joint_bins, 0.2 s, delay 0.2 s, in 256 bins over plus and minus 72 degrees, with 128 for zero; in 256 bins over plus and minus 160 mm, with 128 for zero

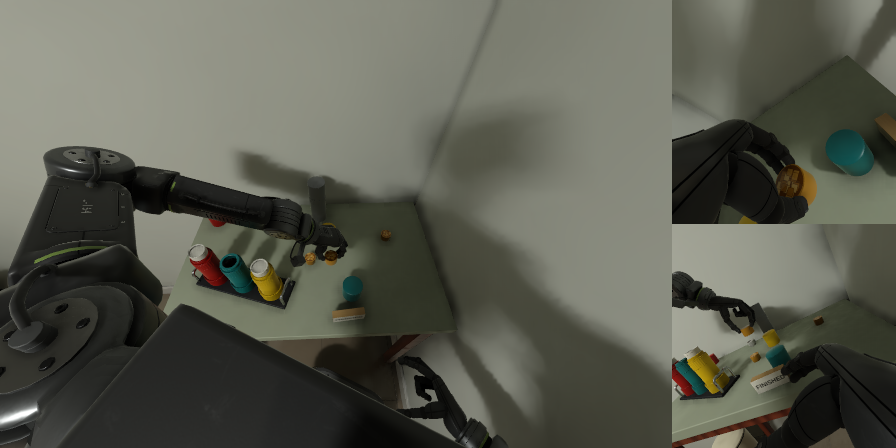R joints -50 14 4 124 94 -55 -21, 198 -87 102, -17 92 -34, 98 18 0, 77, tips 13 -6 105, 20 84 105, 5 84 105, -8 34 55, -18 32 50. L joints 83 65 -114 128 47 -35 33, 403 163 146, 0 1 -100, -67 75 0, 29, tips 13 -17 104, 20 -59 105, 5 -60 105, -8 -35 47, -18 -35 43. Torso joints 872. Base. Head 23 52. Camera 121 30 676, 57 24 -78, 39 -92 0

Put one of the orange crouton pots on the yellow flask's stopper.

128 128 128 128 128 128 128 243 128 128 128 128 128 128 128 128 128 128 128 128 128 128 128 133 146 130 129 158 116 85 47 128 128 128 128 128 128 128 128 128 128 128 128 128 128 128 128 128 128 128 128 128
